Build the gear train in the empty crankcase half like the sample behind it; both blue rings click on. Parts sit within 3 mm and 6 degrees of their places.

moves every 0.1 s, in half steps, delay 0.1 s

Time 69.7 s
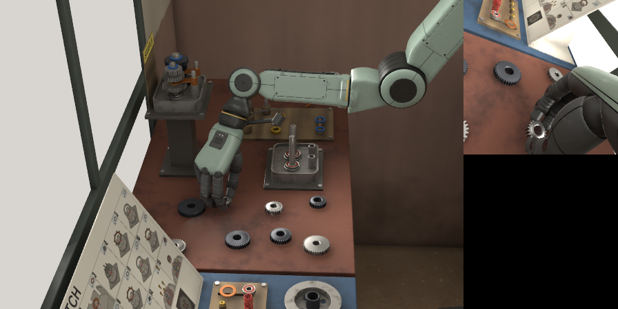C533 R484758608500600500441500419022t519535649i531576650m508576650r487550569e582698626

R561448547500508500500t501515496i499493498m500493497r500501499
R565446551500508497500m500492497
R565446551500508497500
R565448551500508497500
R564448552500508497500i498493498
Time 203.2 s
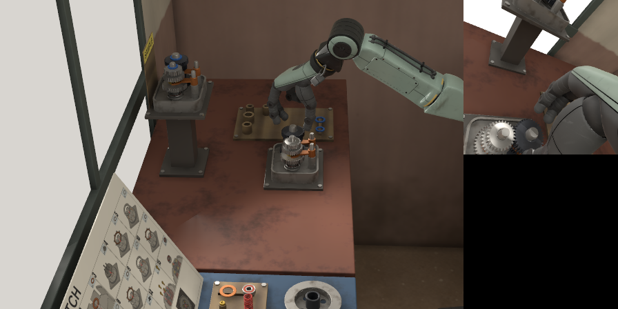C533 R525734649501600500419500558059t519511650i528604652m507574639r487548579e628713622

Rt501481497i493516496m501486459
Ri497508498m501496482
Ri498502499m501499493
Rm500500496
R500496500t500506501i499499500
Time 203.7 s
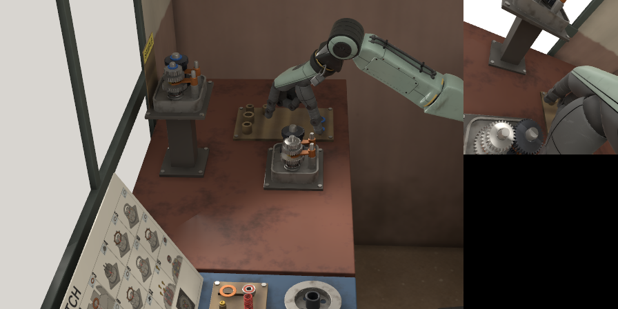C533 R525734649501600500419500558082t520487647i521624649m508552593r487548579e628713622

R500482503t500510501i499498500
R504470510t500512501i500496500
R518488536t500511501i500494500
R533514564t500511500i500494499
R540530580t499510499
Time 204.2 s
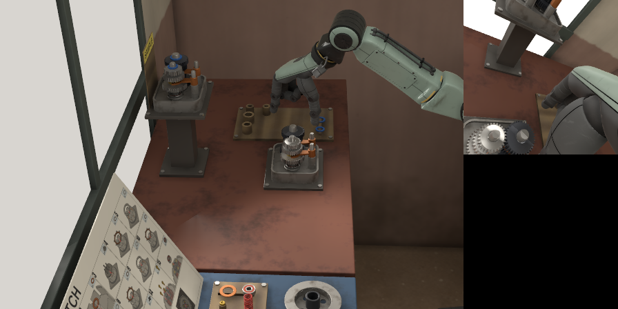C533 R526730652500600500419500558063t520500649i520612652m508553590r487548579e628713622

R544536584t500510495
R544540584t500510488i499497499
R542538584t502511483i500493499
R542538584i500491495
R542538584t502506492i501490490
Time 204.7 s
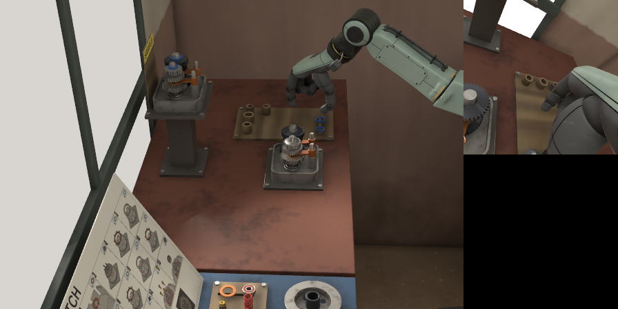C533 R538740675501600499419501558041t520519637i519605650m508553590r487548579e634714621

R540536580t501505496i501491485
R539532573t500504498i502491485
R528524554i501496492
R518516536t500502500i499501505m500500499
R508508518t500496501i500501500m501500500
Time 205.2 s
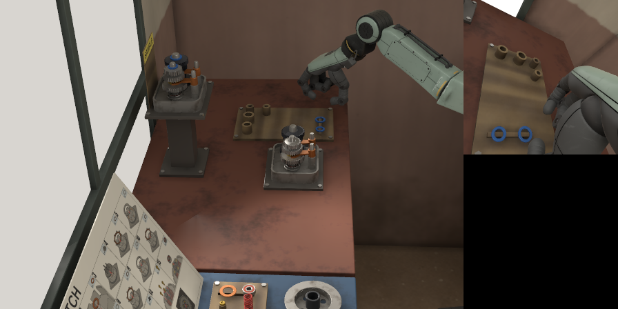C533 R548749695500600499419501558025t522527628i522589631m508553590r487548579e634714623

Rt500499500i501497497
Rt500501500i501497495m500500501
Rt500504500i500497499
Ri500496500
Rt500501499i500498499m500500499
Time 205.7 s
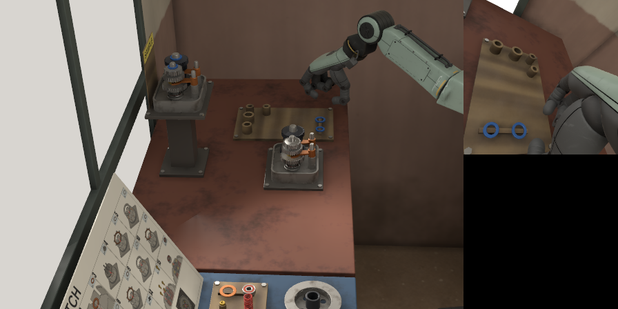C533 R549750697501600500419500558023t522528629i522587631m508553590r487548579e634714623

Rt500499500i500499500m500500499
Ri500499500
Rt501502499i501495499m500500499r500500499
R500502500t500501500i500499500m500500501r500500501
R497518500t500503499i500498499m500499500r500500499
R494536503t500500501i500501501m500500501r500500501
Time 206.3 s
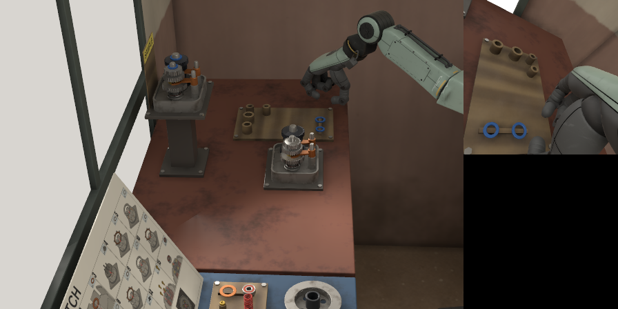C533 R549751697501600500419500558020t522529628i523583630m508553589r487548580e634714623

R492542503
R492538503
R494522503
hold
hold
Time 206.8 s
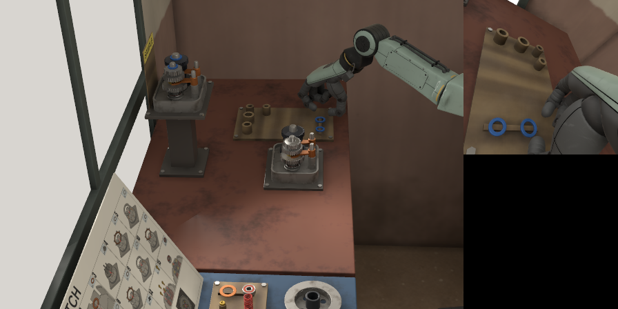C533 R547759698501600500419501558020t522529629i523583631m508553590r487548580e634714623

R501500499
hold
hold
R494508494
R490518490
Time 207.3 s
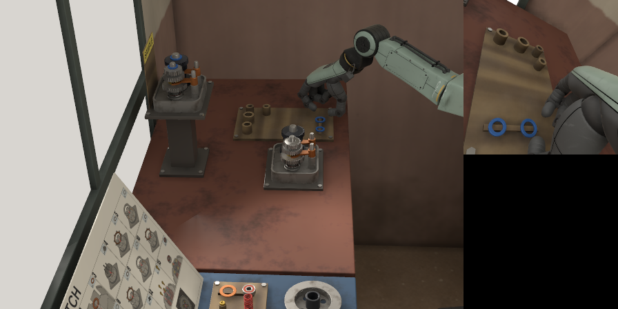C533 R547760698500600500419500558020t522529629i523583631m508553590r487548580e634714623

R491522492
R496520496
R499512499
hold
hold
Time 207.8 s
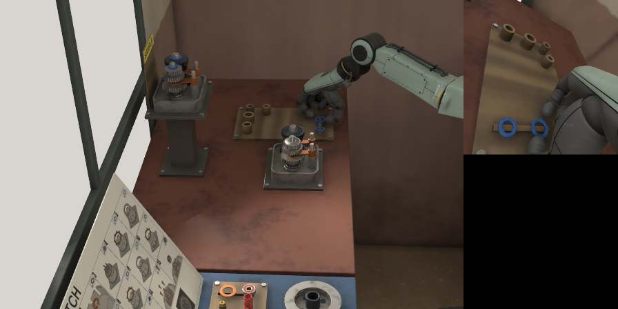C533 R546764696501600500419501558020t522529629i523583631m508553590r487548580e634714623

Rt500502500i500498500
Rt500505500i500495500
Ri501495500
Ri501495500
Rt500502500i501495500
Ri500495500
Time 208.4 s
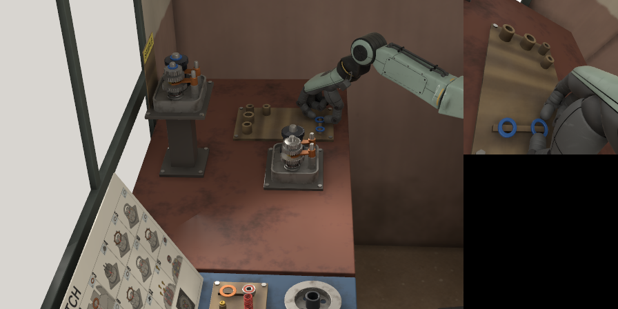C533 R546764696501600500419500558011t522534629i524576631m508553590r487548580e634714623

Ri500498500
Rt500500499i500498499m500500499r500500499
Rt500502498i500497498m500500497r500500497
Rm500500496r500500496
Rt500505498i501495498m500500496r500500496
Ri501494498m500500496r500500497
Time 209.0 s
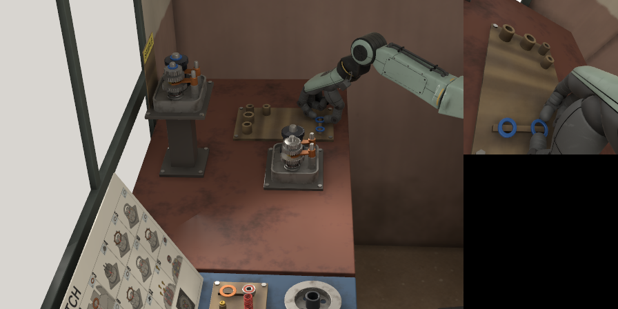C533 R546764696501600500419500558011t522534629i524575631m508553587r487549577e634714623

Rt500505498m500500496r500500497
R500498500t500506497i501493497m500500496r500500497
R499484499m500500496r500501497
R496468493m500500496r500501497
R487458471
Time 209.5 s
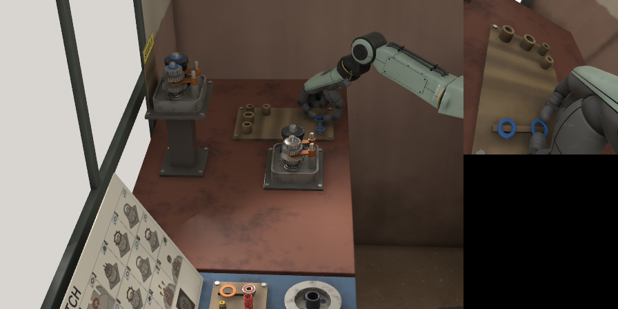C533 R546762696500600500419500558010t522535629i524575631m508553580r487549572e634714623

R476454447m500501497r500501497
R469454431
R466454426
R466454423r500501499
R466454423
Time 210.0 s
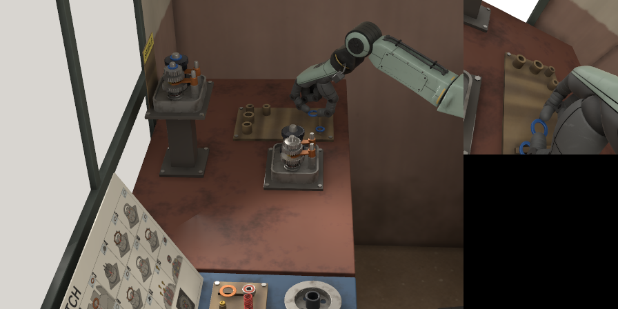C533 R539750682500600501419500559011t522535629i524575631m508554576r487550568e635714621

R464454422
R464454424
R466458429
R470462436
R478472451
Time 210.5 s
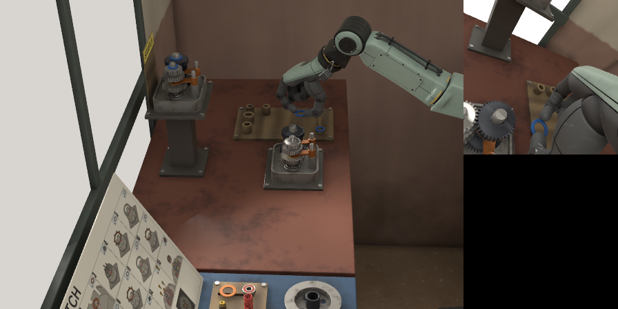C533 R530738661500600501419500559011t522535629i524575631m508554576r487551568e632714622

R485480469
R494490486
hold
hold
hold
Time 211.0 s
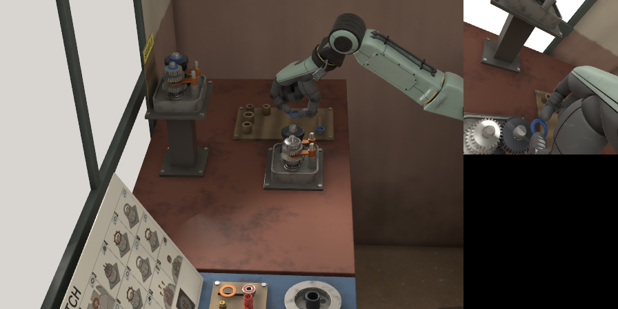C533 R526733653501600500419500558011t522535629i524575631m508554576r487551568e628713622

R494508489t501511495i503488494m500500501r500500501
R491518478499498501500t502517492i504482490
R492524479t502518492i504481490
R497526489t502519491i502480489
R500526497t502520490
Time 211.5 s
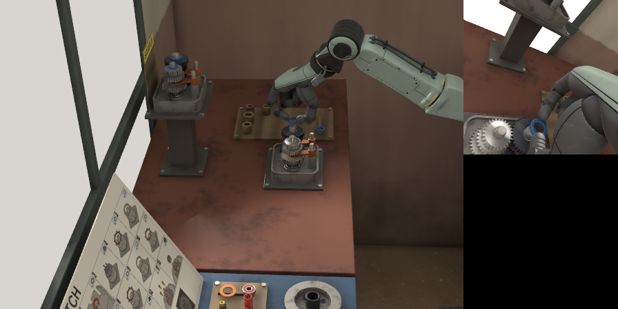C533 R525737650500600500418500558010t521535630i529574631m508554577r487551569e630714622

R501524499t504521490
R501522499t505521489i500480488
R500522500
R501526499t506522488i502479488m500500499r500500499
R501532499
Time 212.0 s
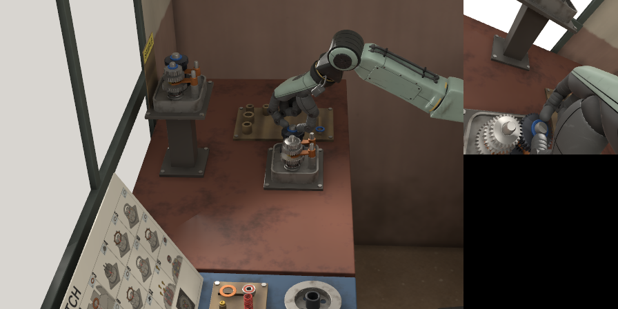C533 R525741649499600500418499558011t520535630i524574631m508554577r487551569e631713621

R500532500
hold
hold
R501518499
R501506499
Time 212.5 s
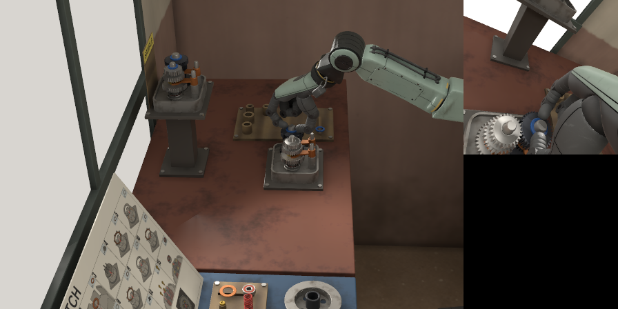C533 R525742650498600500418499558011t522535628i527575631m508554576r487551568e632714621

R500498500
R500492500
R501492499
hold
hold
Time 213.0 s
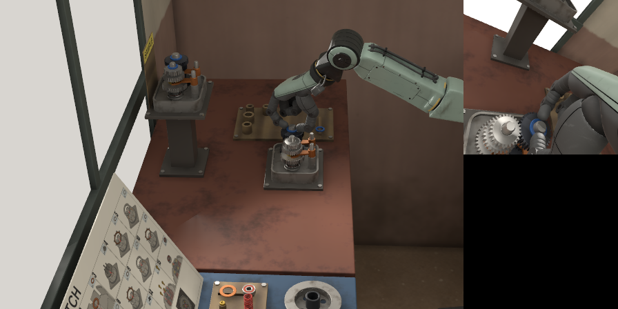C533 R525741649500600500418500558011t522535630i527574631m508554576r487551568e631714621

hold
R499500501
R500504503
R500504503
Rt502518491i500482490
Rt501506497i500494497
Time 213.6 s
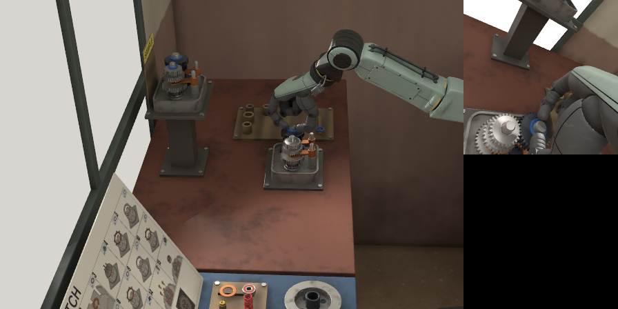C533 R525741650500600500418500558011t522535630i527574632m508554576r487551568e631714621

Rt500499500i501500500
Ri503501500
Rt500499500
Rt500498500i501502500
Rt500497500i500503500
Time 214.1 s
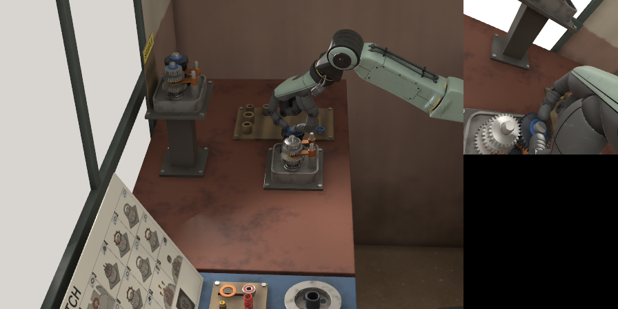C533 R525741650500600500418500558012t522533630i527575632m508554576r487551568e631714621

Rt500498500i499504500m500499504r500499504
Rt500501499i497503499m500500507r500499506
Rt500502499m500500507r500499506
Ri498500499m500500507r500499506
Rm500499506r500499506
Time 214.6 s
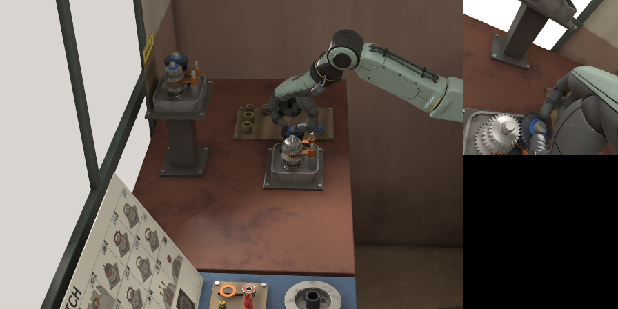C533 R525741650500600500418500558015t522533629i524579631m508553585r487550575e631714621

Rt500501500i499500500m500499505r500499504
Rr500499502
hold
R500498500t500498500i499502500
R501482501
R506466508i500502500
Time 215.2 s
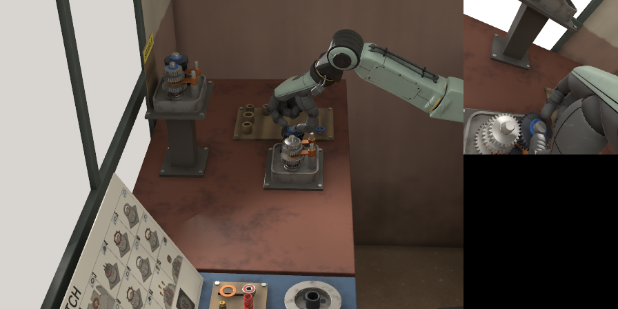C533 R525741650500600500418500558014t522533629i523580630m508552589r487548579e631714621

R522476538
R540500568
R549524582
R549540582
R546556577
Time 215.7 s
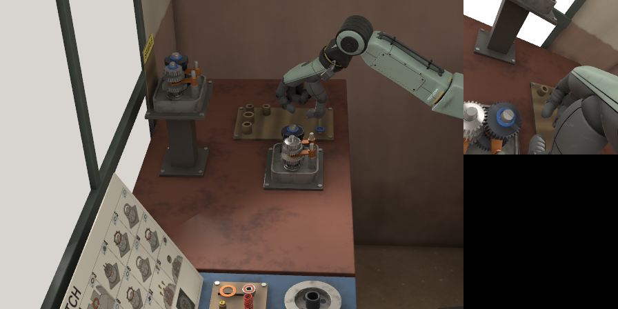C533 R534740665500600499418500558017t522531629i523582631m508552589r487548579e636714621

R543564571
R540568566
R535564561
R528550546
R519532529
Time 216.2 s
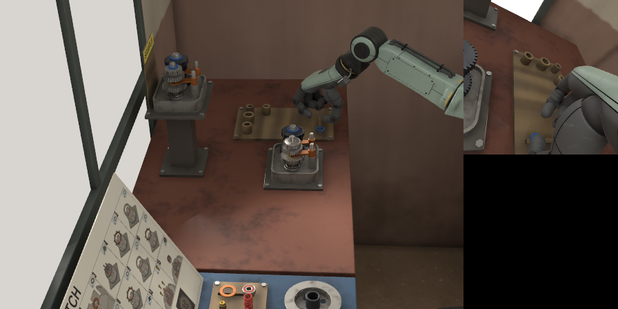C533 R544755682500600499418501557017t522531629i523582631m508552589r487548579e639714618

R509516514
hold
R500500500
hold
R499500499
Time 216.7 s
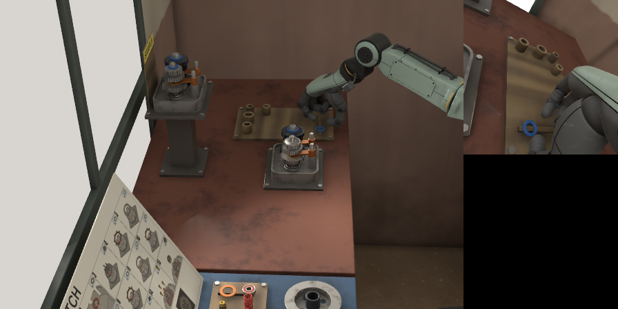C533 R546760686500600499418500558017t522531629i523582631m508552589r487548579e639714618

R493508496500502500500
R490516493
R493518493
R497518497503500500500
hold
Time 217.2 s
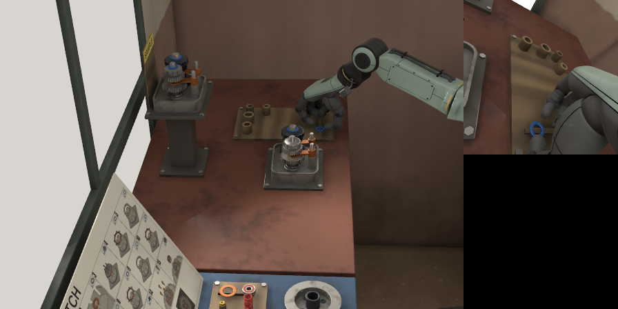C533 R545764685500600500419500558017t522531629i523582631m508552589r487548579e639714618

R500504500
R500500500
Rt500504500i500496500
Rt500505500i500495500
Ri500495500
Ri501495500
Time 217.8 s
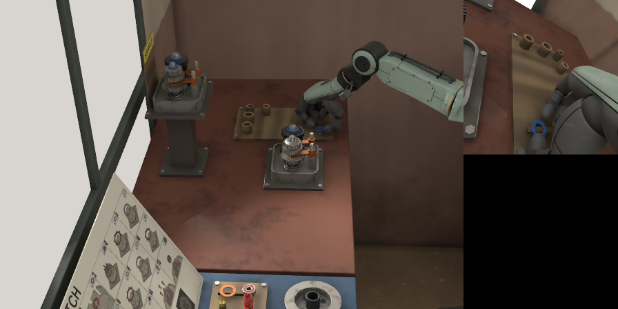C533 R544764685500600501419500558012t522535629i523578631m508552589r487548579e639714618

Rt500501500i501495500
Rt500502500i501495500
Rt500498500i500498500
Rt500500499i500498499
Rt500503498i500497498m500500497r500501497
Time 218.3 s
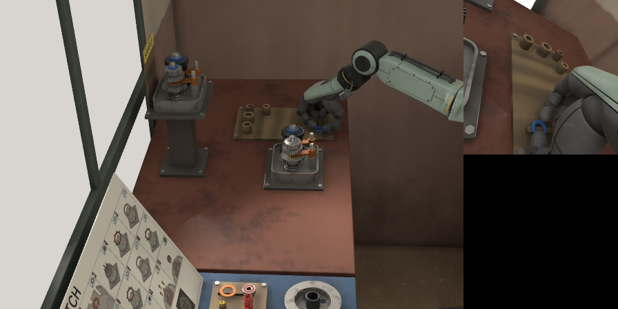C533 R544764685500600501419500558008t522536629i524573631m508552589r487548579e639714618

Rm500500496r500500496
Rt501504498i501496498m500500496
Rt501505498i501495498m500500496r500500497
Ri501494498m500500496r500500497
Rt500506498m500500496r500500497
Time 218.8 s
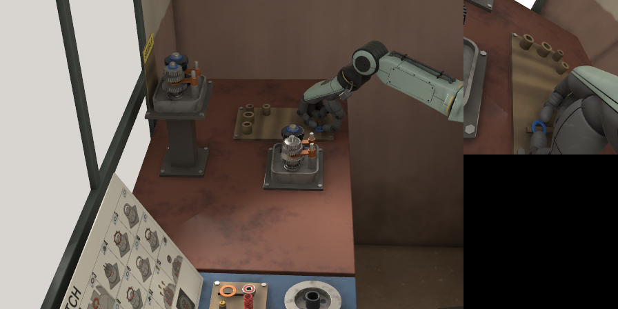C533 R545764685500600501419500558008t522536629i524573631m508552584r487548575e639714618

Rm500500496r500501497
R499492499i501494497m500500496r500501497
R500474497
R493456485m500501497r500501497
R482444461
